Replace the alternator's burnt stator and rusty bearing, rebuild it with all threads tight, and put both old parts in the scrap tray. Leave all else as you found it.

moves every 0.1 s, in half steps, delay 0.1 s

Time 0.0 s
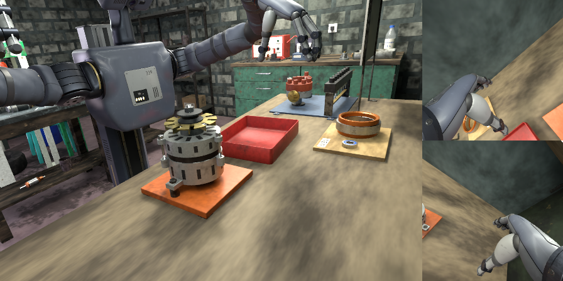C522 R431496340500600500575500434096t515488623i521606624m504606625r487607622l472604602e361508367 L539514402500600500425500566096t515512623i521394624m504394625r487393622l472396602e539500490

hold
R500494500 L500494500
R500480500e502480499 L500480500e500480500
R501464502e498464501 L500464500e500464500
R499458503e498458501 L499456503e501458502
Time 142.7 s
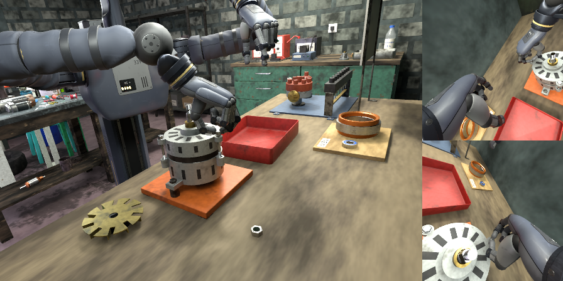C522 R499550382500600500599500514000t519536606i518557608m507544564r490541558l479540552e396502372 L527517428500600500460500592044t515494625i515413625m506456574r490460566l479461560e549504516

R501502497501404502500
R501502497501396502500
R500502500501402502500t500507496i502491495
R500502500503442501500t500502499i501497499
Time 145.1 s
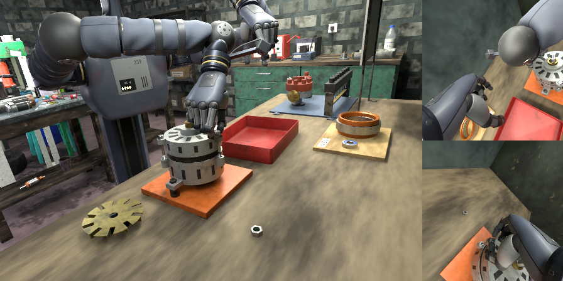C522 R498550383500600500454500411004t517533606i518560608m507543574r490540566l479539559e431494391 L527517428500600500460500592044t515494625i515413625m506456574r490460566l479461560e549504516

R497500497500462500500t500499500i500499500e476466492
R497500497500416500500t501503499i500498498r500500499l501500499
R497500499500396500500t501507497i501495496m500500497r500500497l501500497
R499498498500392500500t501511495i502491495
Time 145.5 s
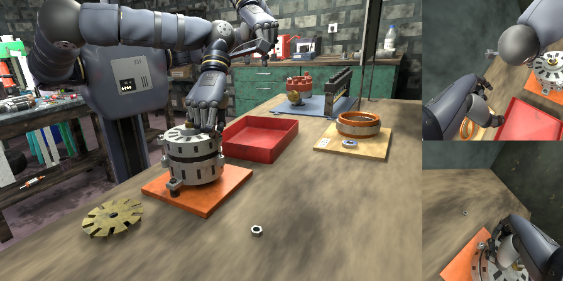C522 R498550382500600500473500404002t518533606i519557608m507543574r490540566l479539560e427488390 L527517428500600500460500592044t515494625i515413625m506456574r490460566l479461560e549504516

R499498498500392500500i502491495m500500497r500500497l501500497
R499498498500392500500t501511495i502490495m500500497r500500497
R499498498502392499500m500500497l501500498e415522458
R499498498502394499500t502511494i501489494m500500497r500500497l500500498
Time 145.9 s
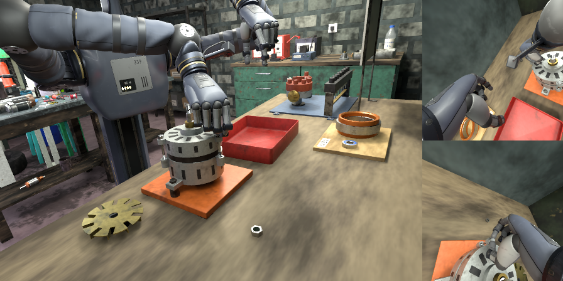C522 R498550382499600500551500414000t517535606i520556607m507544570r490540562l479539556e409488379 L527517428500600500460500592044t515494625i515413625m506456574r490460566l479461560e549504516

R502498499499404498500m500500497l500500498
R502500499499414498500t502510495m500500497r500501497l500500498
R502500499501418497500e474534486
R500500500502418499500m500501497r500501498l500501498
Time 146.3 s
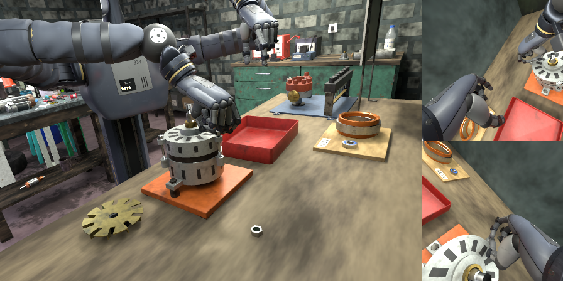C522 R499550382499600500595500470000t517536606i523556608m507544566r490540559l479539553e397495373 L527517428500600500460500592044t515494625i515413625m506456574r490460566l479461560e549504516

R503500501500420500500e512566491
R503500501500416500500e526590497
R500500500500408500500r500501499l500501499e552596509 Le499500498
R500500500500402500500
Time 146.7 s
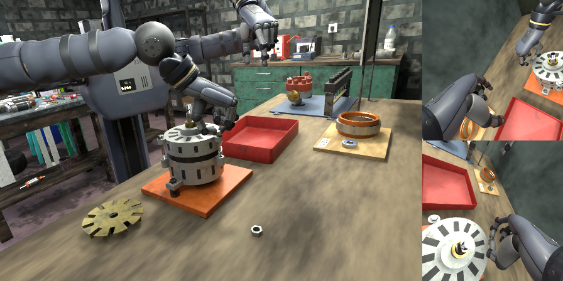C522 R499550382500600500595500531000t517536606i524556608m507545563r490541557l478540552e399508371 L527517428500600500460500592044t515494625i515413625m506456574r490460566l479461560e549504516

R500502500500396500500
R500500500499406498500t503510494i497488492r500502499l500501500
R498500501499446498500
Rt504510495
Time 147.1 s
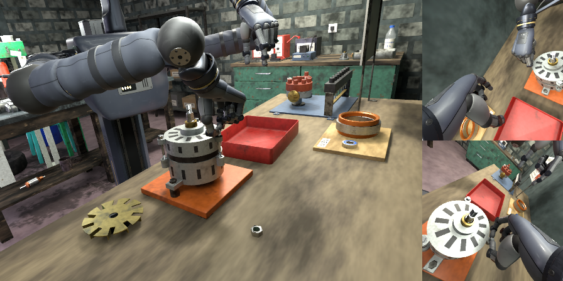C522 R500550382500600501550499587000t517537606i524556608m507545563r490542556l478542551e416516378 L527517428500600500460500592044t515494625i515413625m506456574r490460566l479461560e549504516

R497500497498498501500t503506497i497492495
hold
Rt503507496i498491494
Rt502505497i500494496
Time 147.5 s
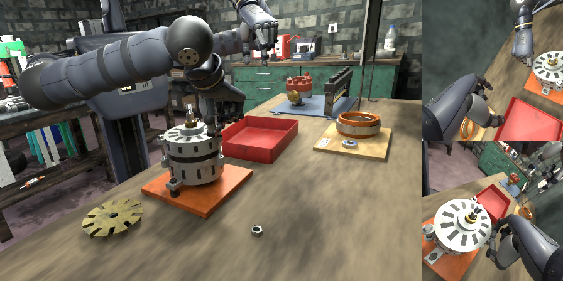C522 R499550382500600500543499590000t518536606i520556608m507545563r490543556l478542551e419516379 L527517428500600500460500592044t515494625i515413625m506456574r490460566l479461560e549504516

Rt500502499i502498499
R497500497500516500500t499499500i502501500
R496500495498556501500t499498500i501502500
R496502495498590501500t500496500i501503500e414504463
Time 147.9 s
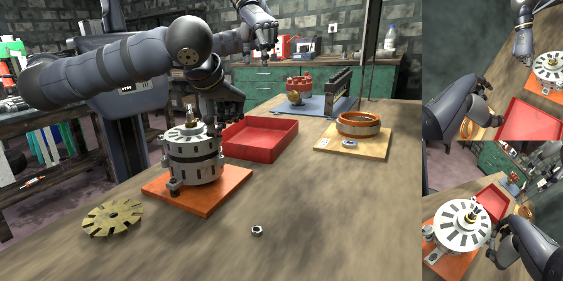C522 R499550382500600500547500588000t518536606i520557608m507545563r490543556l478542551e417516378 L527517428500600500460500592044t515494625i515413625m506456574r490460566l479461560e549504516

R495500498499600498500t500497500
R496500499501598497500t500499500i501502500
R498500501501592497500e446470486
R500500500499588498500
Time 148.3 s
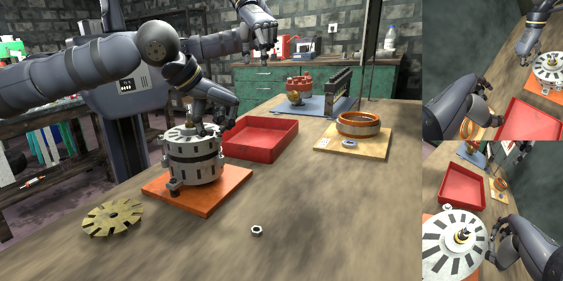C522 R498550382499600500593501538006t518532606i521561608m507545563r490543556l478542551e400515372 L526517428500600500460500592044t515494625i515413625m506456574r490460566l479461560e549504516

R498500501502588499500e484474497
R499498503502592499500i499501500m500499502r500499502l500499501
R499500503500596500500i498501500m500499506r500498504l501498503
R499500503500602500500i498500500m500498507r500497505l501498506
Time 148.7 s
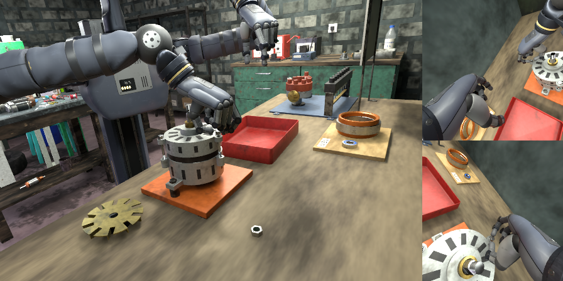C522 R498550382499600500596501472005t518533606i521562608m507544563r490543556l478542551e397509371 L527517428500600500460500592044t515494625i515413625m506456574r490460566l479461560e549504516

R499500503500606500500t499499501i498500500m500500506r500499506l501499503
R501498502500608500500m500500505l500500502
R501500502500610500500r500500504l500500502e591482540
R499502504501610502500m500500503e594474549
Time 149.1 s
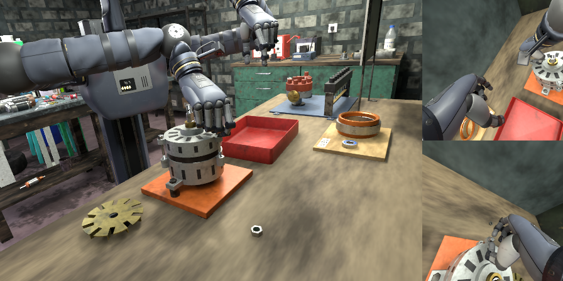C522 R498550382501600501548500412005t517532606i519562608m507543572r490541563l478540556e409505375 L527517428500600500460500592044t515494625i515413625m506456574r490460566l479461560e549504516

R499500504501610504500i499500500l500500502e589452559
R499500504501610504500r500500501e585436571
R499498504499598503500t500505500i500495500l501499502e573444572
R501496502498558501500
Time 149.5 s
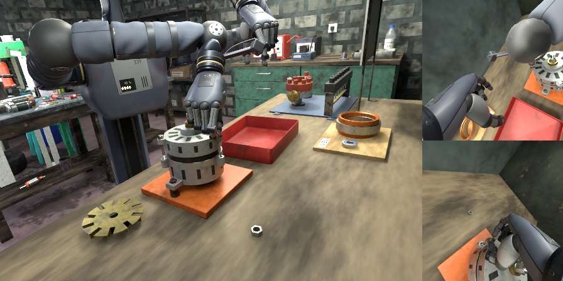C522 R498551382500600501468501405006t517532607i518562608m507543574r490540566l478540558e428496387 L527517428500600500460500592044t515494625i515413625m506456574r490460566l479461560e549504516

R500498500500508500500i501494500e508488510
R497500497500452500500t501497500i501494500e467478480
R497500497500412500500t501500498i501497498m499501499l500500499
R499502498500394500500t501507495i501494495m500500497r500500497l500500498
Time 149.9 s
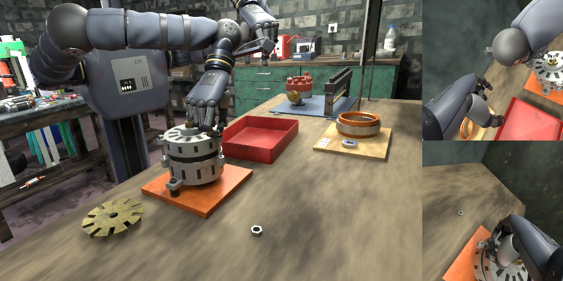C522 R498550383500600500459500409001t517534607i519557609m507543574r490540566l479539560e430490391 L527517428500600500460500592044t515494625i515413625m506456574r490460566l479461560e549504516

R500500500502392499500t501512493i502492493m500500497l500500497e414490450
R500498500502392499500i502491495m500500497r500500497l501500497
R499498498500392500500t501511495i502489495m500500497r500500497e410510456
R500498500500392500500m500500497l501501498
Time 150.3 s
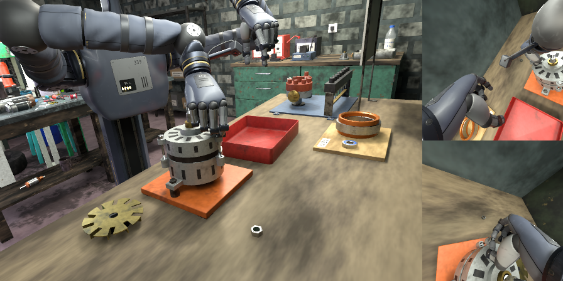C522 R498550382499600500537501407000t518536605i520556607m506543571r491540563l479539557e412488380 L527517428500600500460500592044t515494625i515413625m506456574r490460566l479461560e549504516

R503498501500396500500i499489494m500500497r500500497l500500498e430524470
R503500501501406497500m500500497l500500498e446520479
R501500502501416497500i496489493m500500497r499500497l500500498
R501500502502420499500
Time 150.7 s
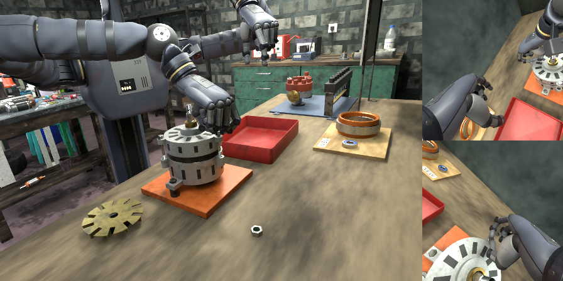C522 R498550381499600500591500459000t517537606i524556608m506544567r491540560l479539554e398492374 L527517428500600500460500592044t515494625i515413625m506456574r490460566l479461560e549504516

R501500502502420499500m500500497r500501498l500501498
R501500502500418500500e512570491
R501500502500414500500e535590498
R499500503503408501500t504510495i496488492m500502499r499501499l500501499e557592509 Le499500498
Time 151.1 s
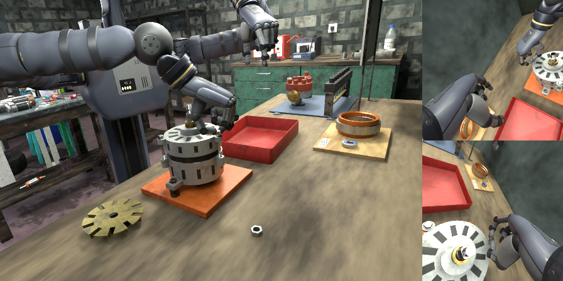C522 R499550381500600499598500519000t517537606i525555608m506544564r490541557l479540552e397503371 L527517428500600500460500592044t515494625i515413625m506456574r490460566l479461560e549504516

R499500503503402501500
R498502501500396500500
R498502501499412498500t502506497i502492495m500499500
R497502499500454500500t499501499i503498499
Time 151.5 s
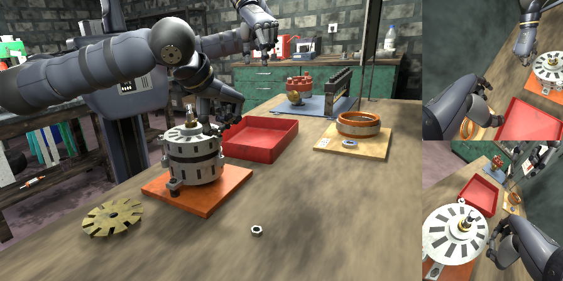C522 R499550382500600500561500580000t518536606i518557609m506545563r490541556l478541551e412516376 L527517428500600500460500592044t515494625i515413625m506456574r490460566l479461560e549504516

R497502497500508500500t498499500i503501500r501500500
R497502497498562501500t499498500i502503500
R496500495498594501500t500496501i501504500e412498464
R495500498500600500500t500497500i501503500
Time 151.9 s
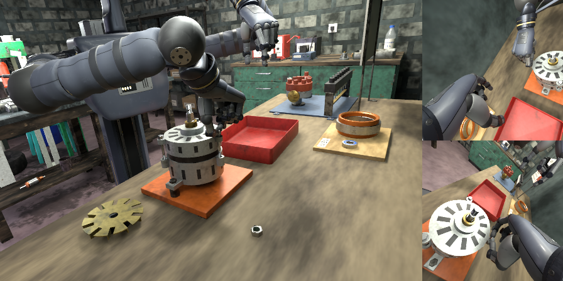C522 R499550382500600499561501579001t516535606i522558608m506544563r491541557l478541551e412517376 L527517428500600500460500592044t515494625i515413625m506456574r490460566l479461560e549504516

R498500501501598497500t500499500i500504500m500500501r499499501l500499501
R500500500501592497500e448466487
R498500501501588497500m500500502r500500502
R499498503500588500500i498500500m500499506r500499503l500500503e491478499
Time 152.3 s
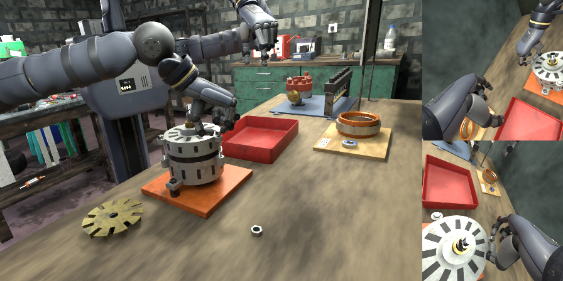C522 R499550381499600500598501518006t517533606i522563608m506544563r490541557l478540552e397512371 L527517428500600500460500592044t515494625i515413625m506456574r490460566l479461560e549504516

R499498503500590500500t501499500i498499500m500500506r500501504l501499503
R501498502500592500500i498499500m500500506r500500504
R498500501500600500500i498499499m500500505r500499503l501499504
R499500503500606500500m500500504r500499503l500500504e570474524
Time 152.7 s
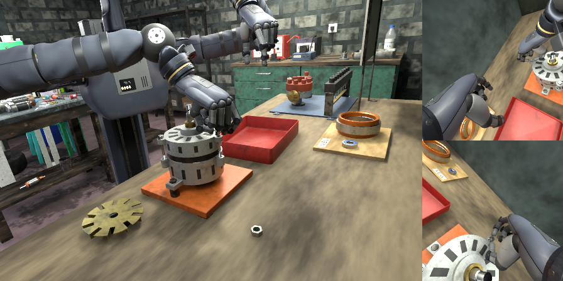C522 R498550382499600500588500453006t517532606i520563608m506544570r490541561l479539555e399507372 L527517428500600500460500592044t515494625i515413625m506456574r490460566l479461560e549504516

R501498502500610500500
R501500502500610500500i499500500r500500502l500500502e591488540
R499502504501610502500e592484548
R499502504501610502500r500501501e589458559
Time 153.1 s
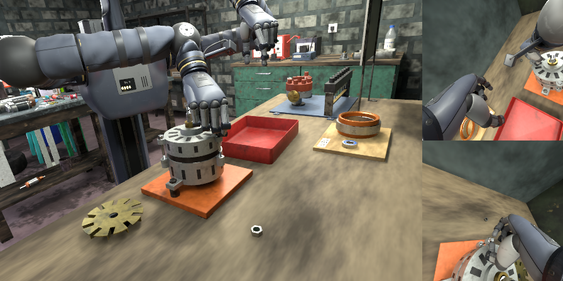C522 R498550382501600500527500404006t518532606i518562607m506544574r490540565l478539559e415503378 L527517428500600500460500592044t515494625i515413625m506456574r490460566l479461560e549504516

R499500504501610502500e585438571
R499498504499596503500t500505500i501495500e570446570
R501496502498554501500e539470543
R500498500500502500500i501495500e502474512
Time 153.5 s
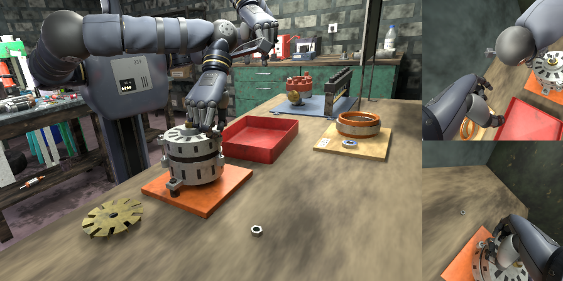C522 R498550383500600500451500413004t518533606i518561608m506544574r490540566l479539559e432493391 L527517428500600500460500592044t515494625i515413625m506456574r490460566l479461560e549504516

R497500497502446499500t500498500i500499500e463466481
R496500495502408499500t500502498i500496497m500500499r500500499l500500499
R497500497501394502500t501507495i501492495m500500497r500500497l501500497
R499500498500392500500t501511494i502490494
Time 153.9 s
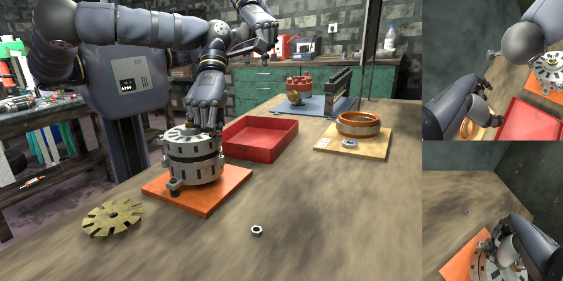C522 R498550382500600500479500402002t518534606i519558608m506544574r490541565l479539559e426487389 L527517428500600500460500592044t515494625i515413625m506456574r490460566l479461560e549504516

R501500497500390500500i502491495m500500497r500500497l501501497
R502500499500392500500t501510495i502490495m500500497r500500497
R502500499500394500500m500500497l500500498e418522462
R502500499502398499500t499510495m500500497r500500497l500500498
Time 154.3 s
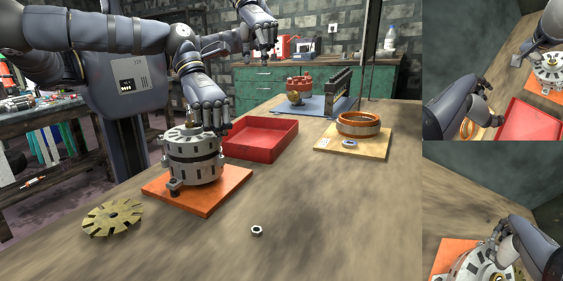C522 R498550382499600500557500418000t519536605i519557607m507544570r490540561l479540556e407489378 L527517428500600500460500592044t515494625i515413625m506456574r490460566l479461560e549504516

R503500501501406497500i502489493m500500497l500500498
R503502503499414498500m500500497r500501497l500501498
R502502506500418500500
R503502508500420500500t500508496m500501497l500501498
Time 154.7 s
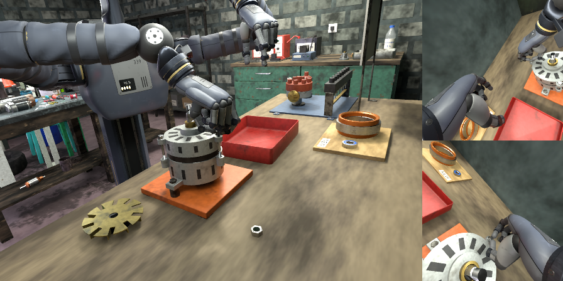C522 R498550381500600500597500475000t518538605i518557608m507544566r491541558l479540553e396496373 L527517427500600500460500592044t515494625i515413625m506456574r490460566l479461560e549504516

R503502508500420500500i502488493r499501499e517568494
R502502506501414502500e539588501
R500502506501404502500e564588513 Le499500498
R499504509501398502500t500508496i503488492r500501499l500501500
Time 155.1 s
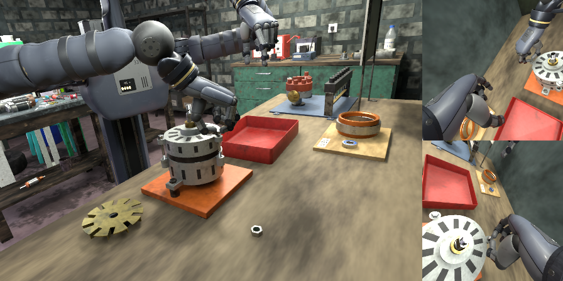C522 R499549381500600499594500535000t518538605i518558608m507545563r490542557l478541551e399510371 L527518428500600500460500591044t515494625i515413625m506456574r490460566l479461560e549504516

R497504510501394504500
R493502511501414504500
R488502513501456502500t501508496i502488493
R481498507501486502500i501489495
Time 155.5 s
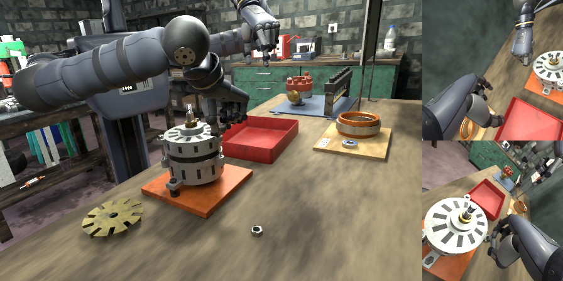C522 R502550381501600500548500588000t516541603i520555607m507545563r490543556l478542551e418516378 L528518428499600500460499591044t515494625i515413625m506456574r490460566l479461560e549504516

L487494500499502498500
Rt503506498i502489494
Rt502506497i501488493
Rt502505498i501490494m500500501r500500501
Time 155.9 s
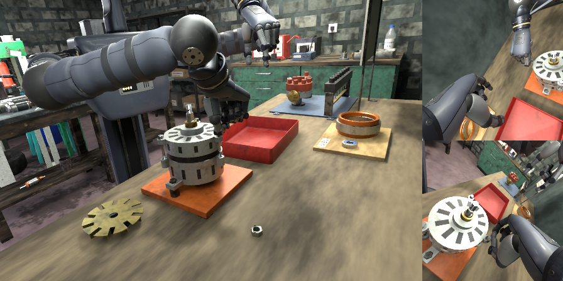C522 R502550382501600500543499590000t517543603i520554608m507545563r490543556l478542551e420515379 L528518428500600500460500592044t515494625i515413625m506456574r490460566l479461560e549504516

R480502503499500503500t502499501i500497497m500499505r500499502l500500502
R481502505499524503500t501492502i499505499m500499509r500498507l501497505
R480502503501566502500t501489503i499508500m500501507r500498508l501497507e423512464
R481502500501594502500t503488504i499508501m500500506e403506461
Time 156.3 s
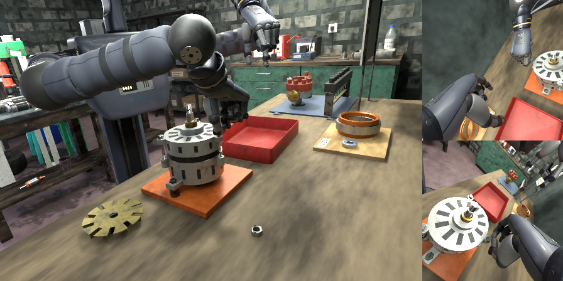C522 R501550382500600499550500587000t515542603i519555607m507544568r490541559l478541553e417516378 L528518428500600500460500592044t515494625i515413625m506456574r490460566l479461560e549504516

R485502501502600499500t505491503i499504500r500500502l500500503e412492468
R497500503501596497500t501498501i500501500r500500502e431476478 L501500502
R501500504502590499500t500501500l500500501
R501500504502588499500i500499500 L503500503500498500500
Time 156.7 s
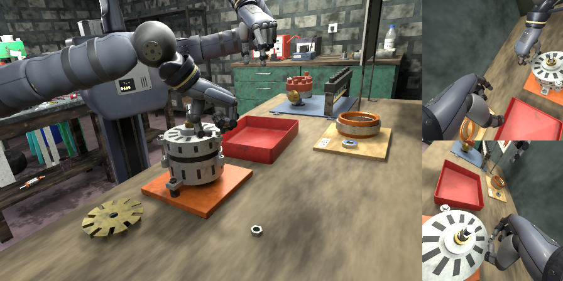C522 R498550381500600499594500533008t518530607i518563608m507544574r490540565l479539559e399514371 L526517428500600500461500592044t515494625i515413625m506456574r490460566l479461560e549504516

R499500503500588500500e496478499
R496498501500590500500
R498500501500594500500
R498500501500602500500 L501500497
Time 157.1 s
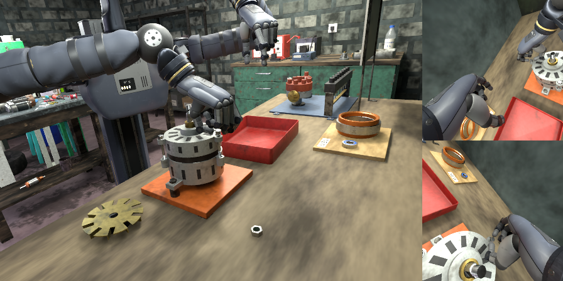C522 R498550382500600500595500468006t518532607i518562608m507544574r490540566l478539560e397509371 L527517428500600500460500592044t515494625i515413625m506456574r490460566l479461560e549504516

R499500503500608500500
R499500503500610500500e582478532
R499500503501610502500
R499500504501610502500e590470550
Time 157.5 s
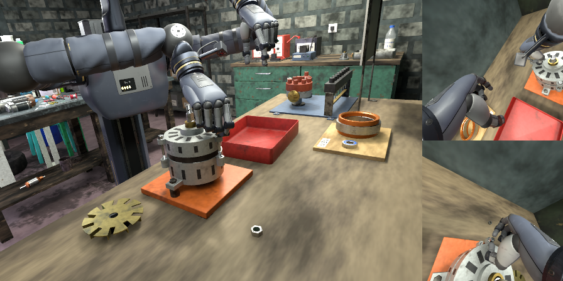C522 R498550382501600500544500410006t518532607i518562608m507544574r490540566l478539560e410504376 L527517428500600500460500592044t515494625i515413625m506456574r490460566l479461560e549504516

R499502504501608502500e588444562
R499500503499608503500e583436572
R501496502501592502500t500504500i501495500e569452567
R501496502500550500500
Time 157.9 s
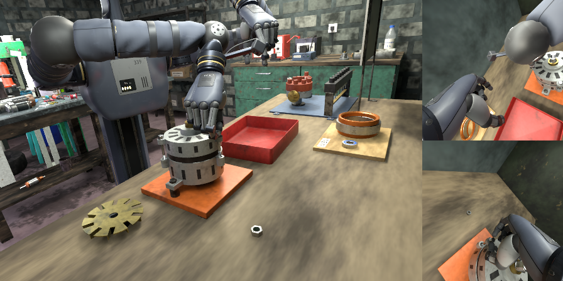C522 R498550382500600500465500406006t518532607i518562608m507544574r490540566l478539560e429495388 L527517428500600500460500592044t515494625i515413625m506456574r490460566l479461560e549504516

R500498500500498500500i501495500
R497502497500442500500i500495500e461478476
R497500497500406500500t500500498i500497498r500500499
R497500499500394500500t500505496i501494496m500500498r500500497l501501498
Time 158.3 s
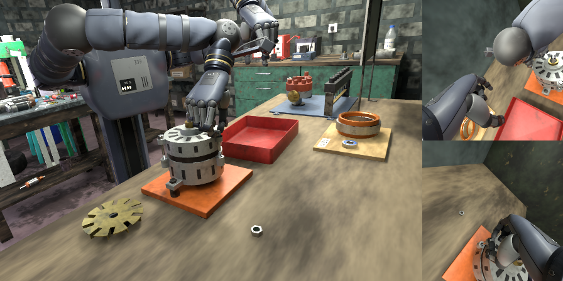C522 R498550382500600500462500407000t518535607i519557608m507544574r490540566l478539560e430490391 L527517428500600500460500592044t515494625i515413625m506456574r490460566l479461560e549504516

R499500498500390500500t500510494i502491494m500500497e411492449
R499498498500390500500m500500497r500500497l501500497
R499498498500390500500t501511495i502489494m500500497r500500497l500500498 L498500501
R500498500502392499500m500500497r500500497l500500498e416524462
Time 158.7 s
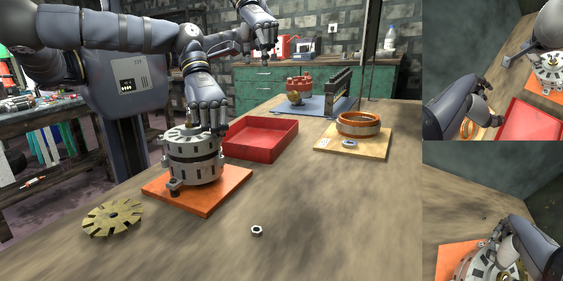C522 R498550382500600500541500409000t518535605i519556607m507544571r490540563l479540557e412488380 L527517428500600500460500592044t515494625i515413625m506456574r490460566l479461560e549504516

R500500500502398499500m500500497r500500497l500500498e431518474
R500500500499408498500m500500497r500500497l500501498
R500500500499416498500e464530483
R500500500502418499500m500500497r500501498l500501498
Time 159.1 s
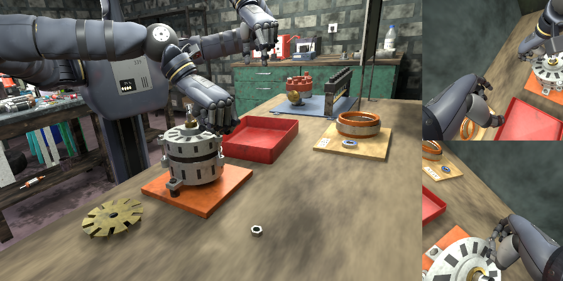C522 R499550382499600500592501461000t518536606i519556608m507544567r490540560l479540554e398493374 L527517428500600500460500592044t515494625i515413625m506456574r490460566l479461560e549504516

R500500500502418499500
R500500500501418497500e514578491
R500498500499412498500m500501498r499501498l500501498e535602498
R499500498500406500500e562588512
